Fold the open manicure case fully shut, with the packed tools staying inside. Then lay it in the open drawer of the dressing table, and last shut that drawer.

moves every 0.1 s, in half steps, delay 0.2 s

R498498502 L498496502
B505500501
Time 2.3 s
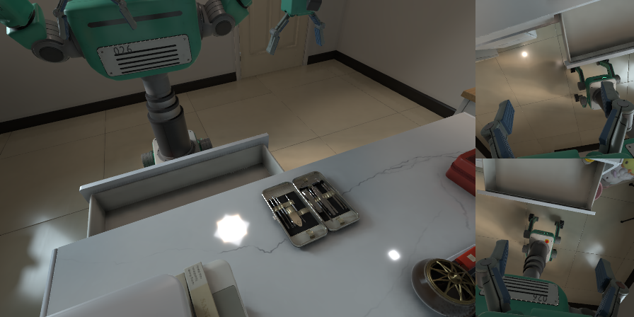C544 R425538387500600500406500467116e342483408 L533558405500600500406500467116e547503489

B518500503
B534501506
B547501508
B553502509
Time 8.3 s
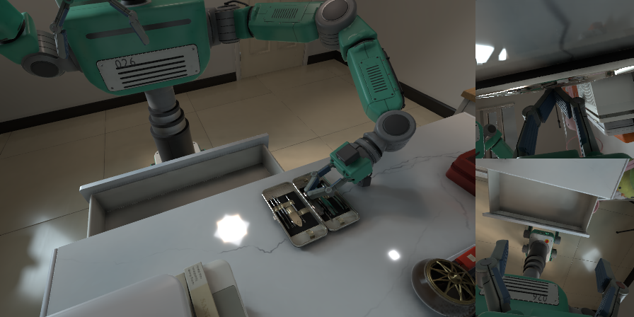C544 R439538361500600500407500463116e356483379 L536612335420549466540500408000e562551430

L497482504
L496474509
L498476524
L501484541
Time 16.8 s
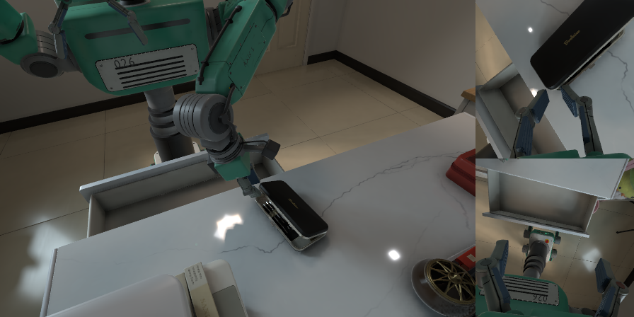C544 R439538361500600500407500463116e356483379 L506605335533594506483512402022e520523404

L541498485510592534500e573540523
L539498485508590532500e562548517
L535508488508576526500e543552508
L526520490505558519500
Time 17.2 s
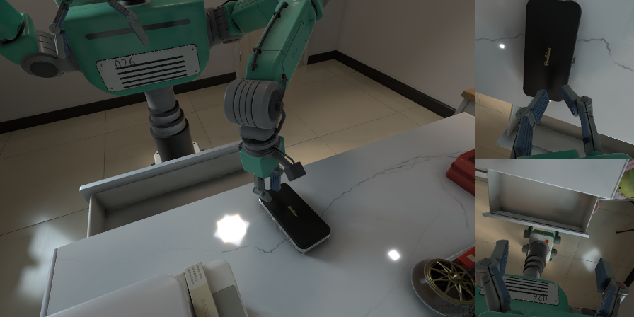C544 R439538361500600500407500463116e356483379 L515605331510599498425507434022e536529410

L513522494504532511500
L502518498501512504500
L496512501
L498508502
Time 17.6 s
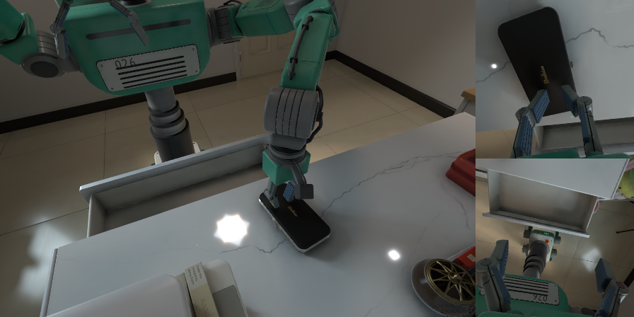C544 R439538361500600500407500463116e356483379 L519610329500600500410500457022e539536410

hold
L500506502500500500540
L503496509500500500540
L505486515500500500540
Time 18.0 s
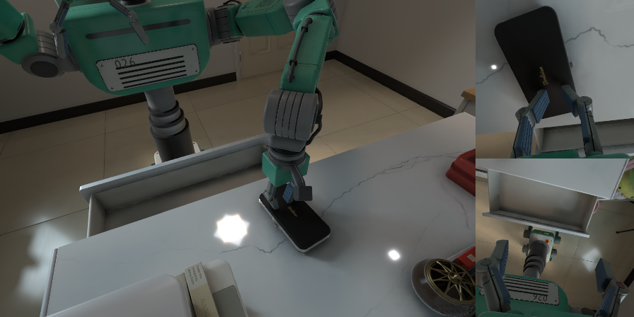C544 R439538361500600500407500463116e356483379 L518610329500600499410500457022e540536410

L507484518500500500540
L505484515500500500540
L500492510500500498540
L499496504500500498540
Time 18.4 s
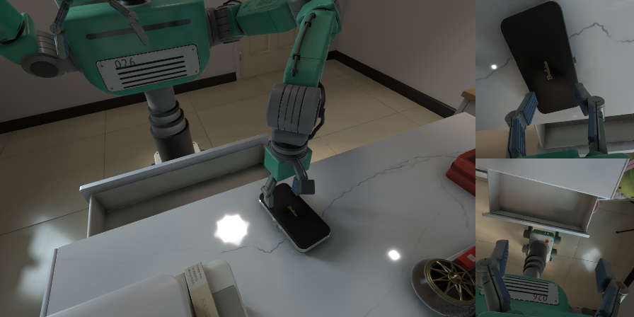C544 R439538361500600500407500463116e356483379 L520608332500600499410500457062e542534412

L498496502500500500540
L498496502500500500540
L498496502500500500522
hold
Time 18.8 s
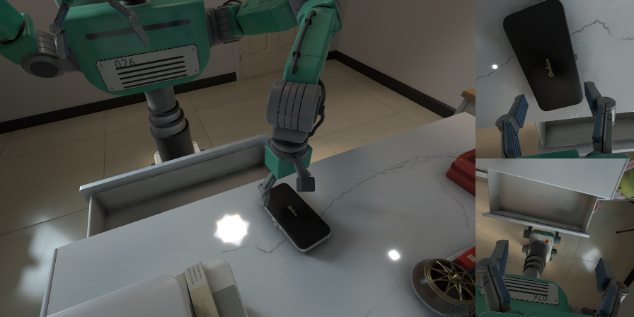C544 R439538361500600500407500463116e356483379 L520608332500600500410500457104e542534413

hold
hold
L501500496500494500500
L501502492500490500500
L502512490500488500500
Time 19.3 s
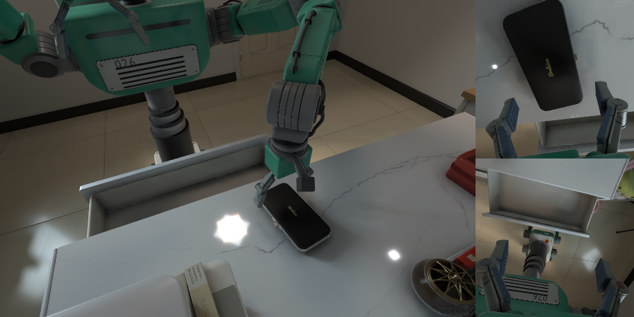C544 R439538361500600500407500463116e356483379 L520608332500600500410500457106e542534412

L502520490500488500500
L501528494e496528487
L500530498
L500524502
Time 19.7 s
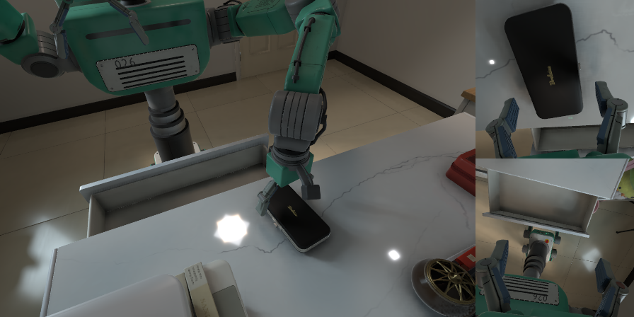C544 R439538361500600500407500463116e356483379 L521612330500600500414500449106e540537410

L498514502
L497506504500500500500
hold
hold
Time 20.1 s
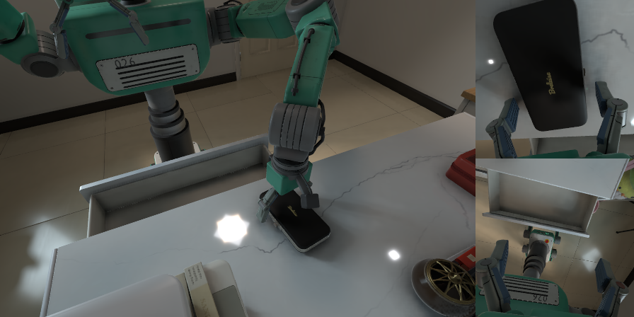C544 R439538361500600500407500463116e356483379 L521617330500600500414500449106e540539409

L498496502500500500460
L498496502500500500460
L498496500500500500460
L500496502500500500460
L500496502500500500478
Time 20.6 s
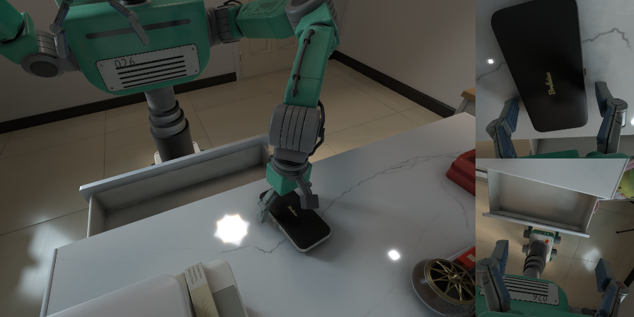C544 R439538361500600500407500463116e356483379 L521617330500600500414500449091e540539409

hold
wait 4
L498488502
L495478503
L490464508500508500500
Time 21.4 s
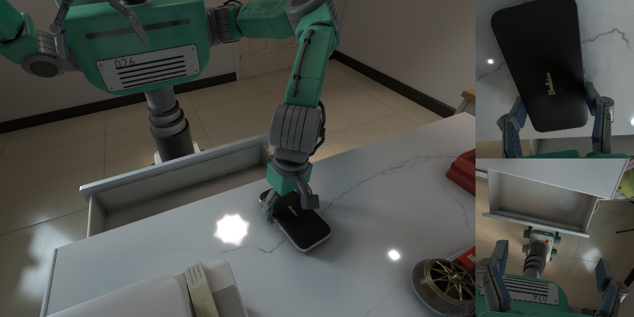C544 R439538361500600500407500463116e356483379 L521617330500600500414500449081e541539410

L483460517500520500500
L470466529498538500500e512484514
L456478541500554500500e515488517
L446488551500568500500e516492515
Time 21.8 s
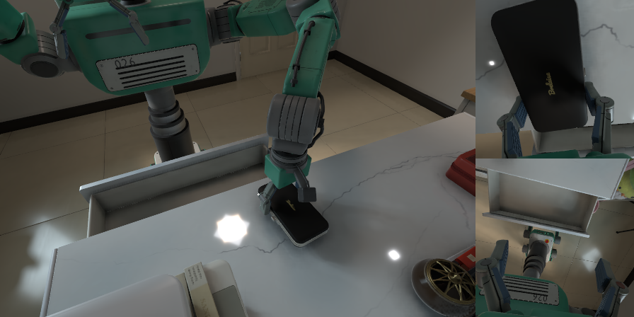C544 R439538361500600500407500463116e356483379 L519611332500600500410500457081e542535412

L441494557500574500500e514492515
L438500560500576500500e512496512
L438500560500578500500e509498508
L437500558500578500500e507500505
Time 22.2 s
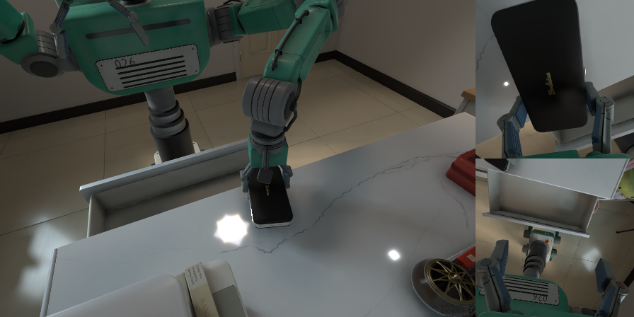C544 R439538361500600500407500463116e356483379 L508609342500600500400500505081e545532416

L437500558502578500500e504502503
L439500558502576500500e502504500
L439500558500574500500e500502500
L443500555500570500500e498502498
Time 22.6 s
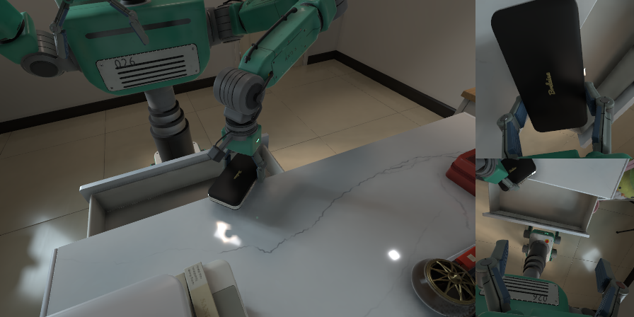C544 R439538361500600500407500463116e356483379 L495610354500600500418500557081e547532417

L448498550500564500500e495502495
L463498538502548500500
L473498524500530500500
L488496512500514502500
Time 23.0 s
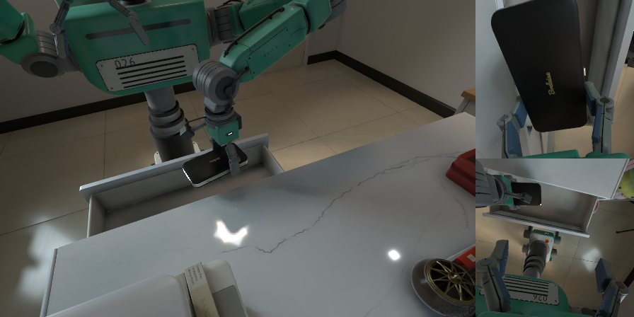C544 R439538361500600500407500463116e356483379 L484611365501600500454500589081e546532417

L495496505
hold
hold
hold
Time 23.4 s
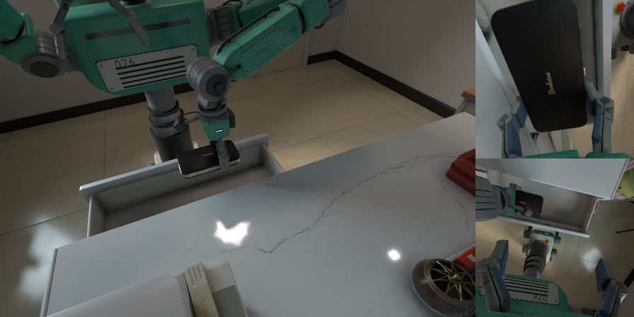C544 R439538361500600500407500463116e356483379 L482611367500600500463500593081e546532417

hold
hold
L500496500
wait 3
L498508502
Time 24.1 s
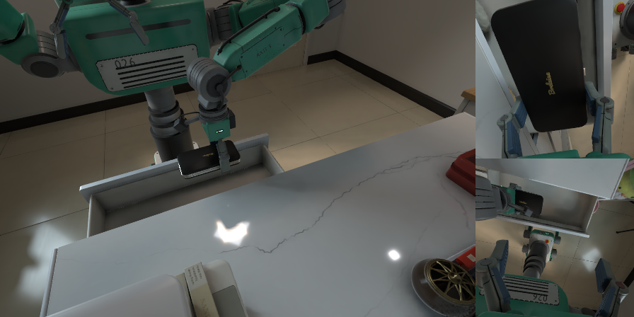C544 R439538361500600500407500463116e356483379 L482611367500600500463500593081e546532417

L500524502
L500548502
L500566500e497542481
L500582502e494554477
L500590500500502500500e496556479
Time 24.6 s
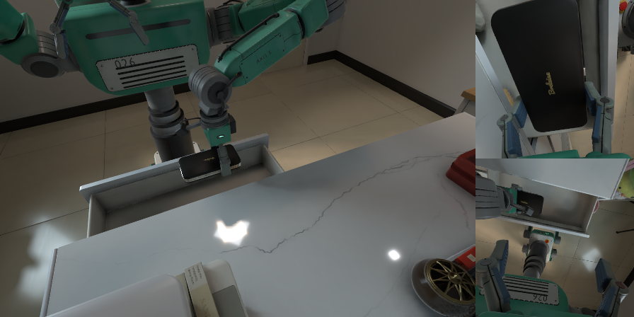C544 R439538361500600500407500463116e356483379 L482619367500600500463500593081e545536414

L500592502e490554478
L500588502e489554480
L500576502e491550484
L500562502e494546489
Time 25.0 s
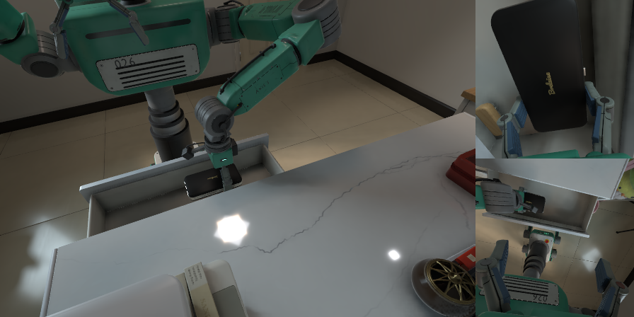C544 R439538361500600500407500463116e356483379 L482638367500600501464499593081e544547410

L500542502e492528490
L500526500e497520495
L500512502
L500504502500500500515
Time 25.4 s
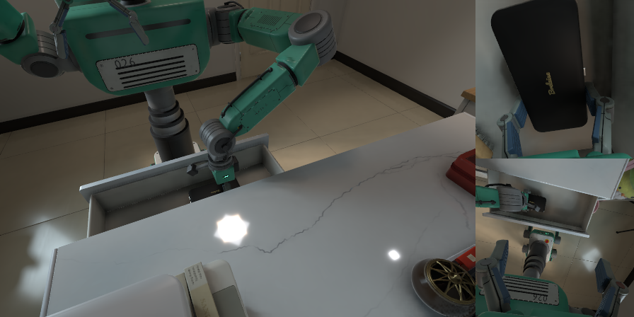C544 R439538361500600500407500463116e356483379 L483650367500600501464500593081e542554408

hold
L498498502
hold
hold
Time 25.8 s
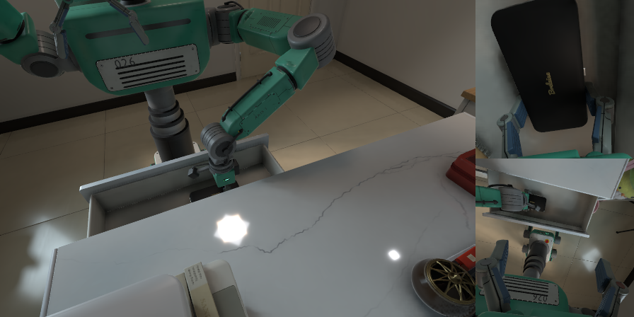C544 R439538361500600500407500463116e356483379 L483652367500600500464500593081e543554408

hold
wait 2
L500482500
L500462500
L500432500
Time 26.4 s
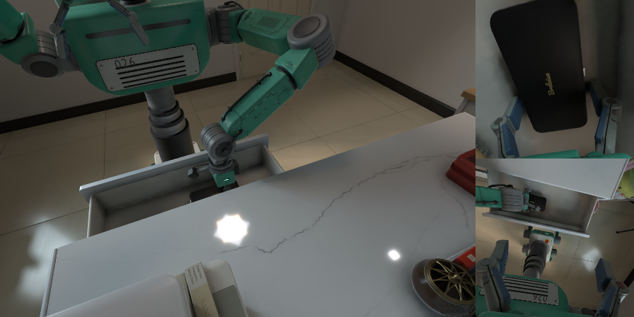C544 R439538361500600500407500463116e356483379 L482652367500600501464499593096e542554408

L497410504e511452516
L497394506e513446521
L494396513e512448523
L486416534e510450522
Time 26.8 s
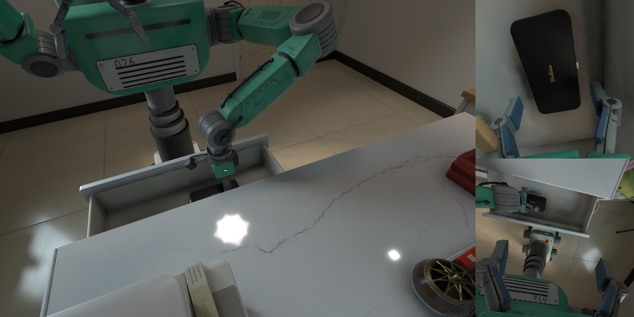C544 R439538361500600500407500463116e356483379 L482637367500600500464500593096e545544411

L477444561e509462520
L464470589e504474513
L457488606e499484506
L453498616e496484501
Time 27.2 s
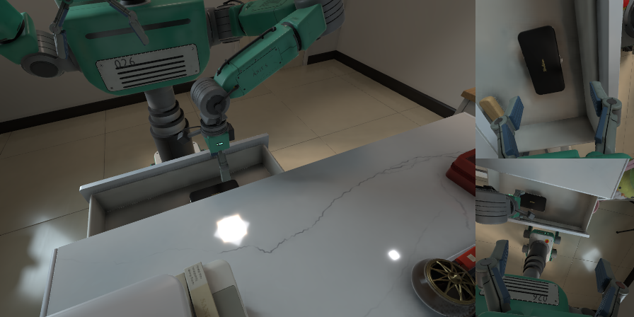C544 R439538361500600500407500463116e356483379 L479622375500600500464500593096e546535416

L453500617e487488494
L455502616e480492486
L456508610e472498477
L464528589e469516468
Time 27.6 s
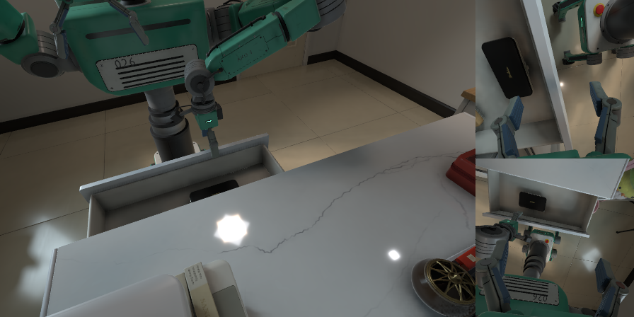C544 R439538361500600500407500463116e356483379 L470622399500600500464500593096e544532415

L475550563e470536464
L489570528e477554468
L500576502e490560476
L507562481e504550489
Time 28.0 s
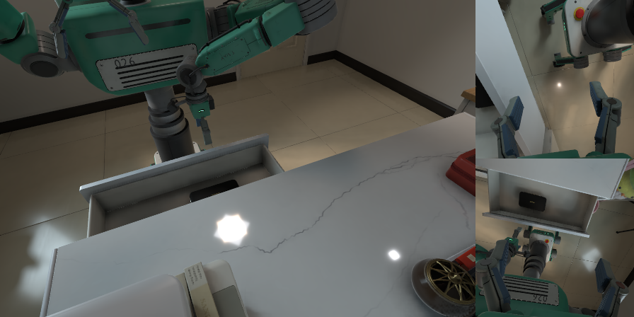C544 R439538361500600500407500463116e356483379 L464630415500600500464500593096e537538408

L514542466
L522524447
L526512432
L534504415498500500500e520498516
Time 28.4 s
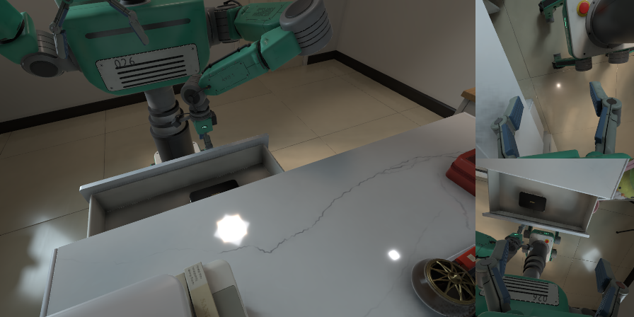C544 R439538361500600500407500463116e356483379 L466642410500600501464499593096e538545407

L538500403e522502516
L540498400e518502513
L538496399e507504505
L538496399e502508500
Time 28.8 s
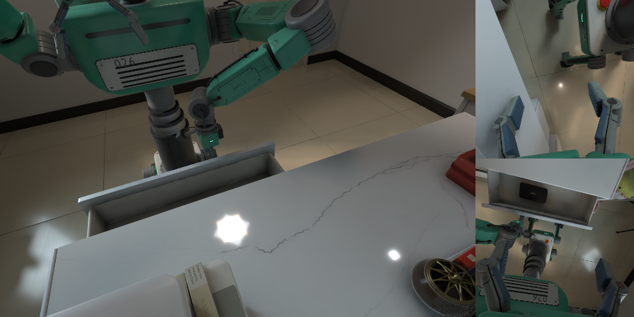C544 R439538361500600500407500463116e356483379 L472643393500600501464499593095e542544410

L538496401e500512498
L537496407e497512495
L533496417e492516490
L524496433e492516490
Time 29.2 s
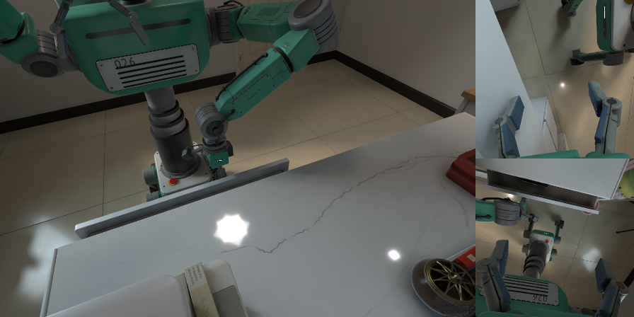C544 R439538361500600500407500463116e356483379 L480643372500600501464499593095e543546409

L517496452
L512496470
L508496479
L504496487
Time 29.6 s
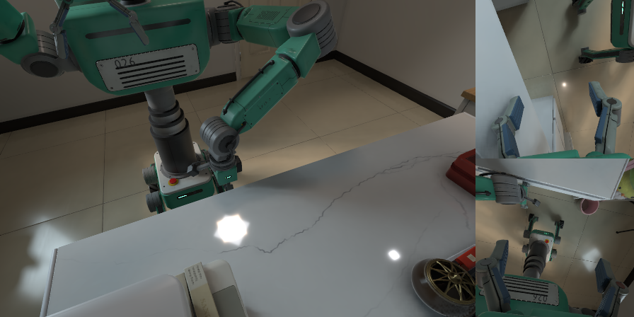C544 R439538361500600500407500463116e356483379 L485643359500600501464499593095e541548408

L501496492
L501498494
hold
hold
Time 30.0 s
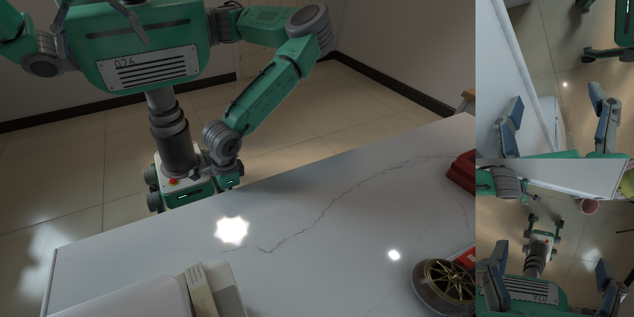C544 R439538361500600500407500463116e356483379 L486643357500600501464499593094e541548408

L493490517500500500521
L482482542
L471470572e512472514
L466466589e513472517
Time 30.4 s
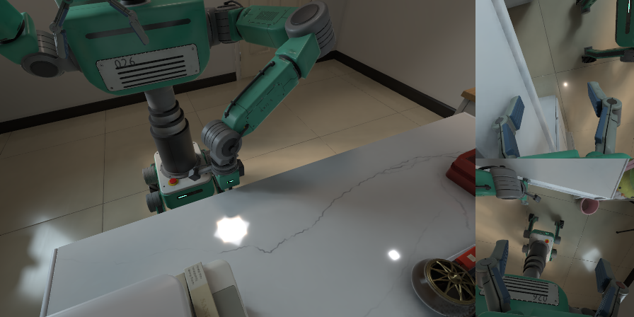C544 R439538361500600500407500463116e356483379 L486642359500600500463500593096e541546408

L469468582e510476514
L475476561e504482509
L486486534e503492505
hold
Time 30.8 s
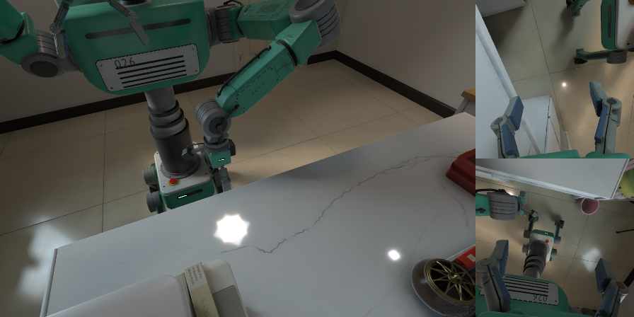C544 R439538361500600500407500463116e356483379 L479636374500600500464500593097e543540411

hold
hold
hold
hold
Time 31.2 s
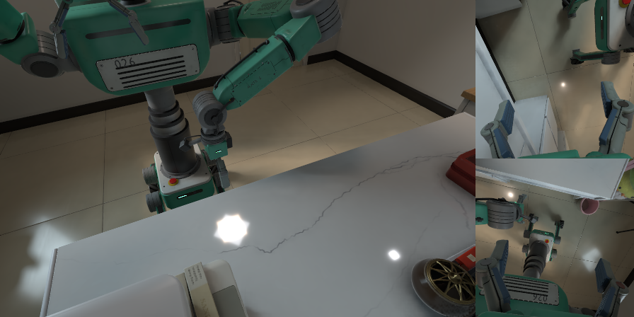C544 R439538361500600500407500463116e356483379 L478635377500600500463500593116e544540412

hold
hold
hold
hold
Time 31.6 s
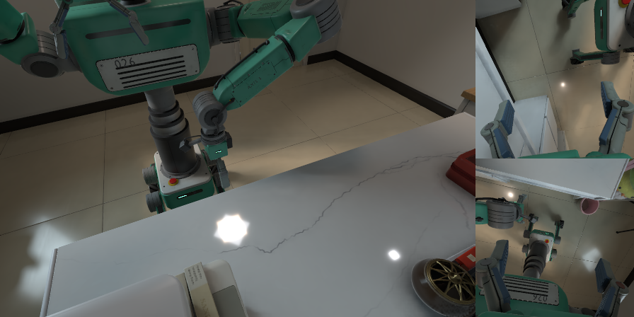C544 R439538361500600500407500463116e356483379 L478635377500600500464500593116e544540412

hold
hold
hold
hold
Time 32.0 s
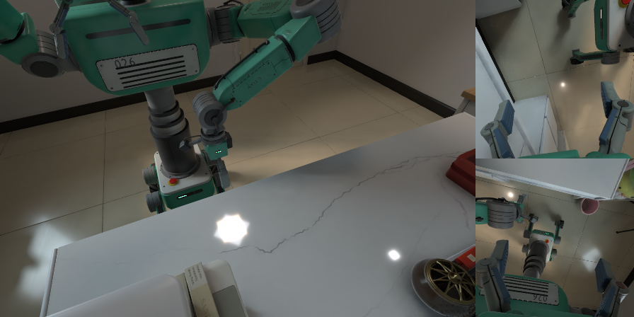C544 R439538361500600500407500463116e356483379 L478635377500600500464500593116e544540412

done
